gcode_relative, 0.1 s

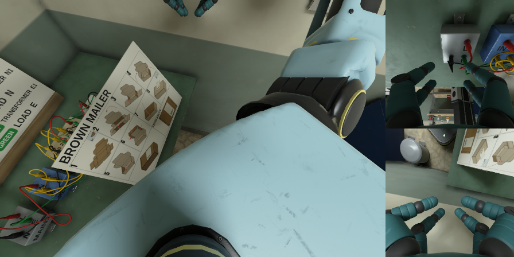R 459 -334 329, 0 0 -100, 68 74 0, 33, tips 19 -24 109, 19 24 109, -19 17 131, -19 -17 131. L 362 476 133, -37 -25 -90, 55 -83 0, 51, tips 18 34 131, 19 -34 131, -19 -34 131, -19 35 131. Base. Head -40 68. Camera 98 -36 596, 29 -25 -93, -64 -76 0

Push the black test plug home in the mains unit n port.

T1 G91 G1 X0.0 Y0.0 Z0.0 A0.0 B0.0 C0.0 S32.5
T2 G91 G1 X0.0 Y0.0 Z0.0 A0.0 B0.0 C0.0 S51.2
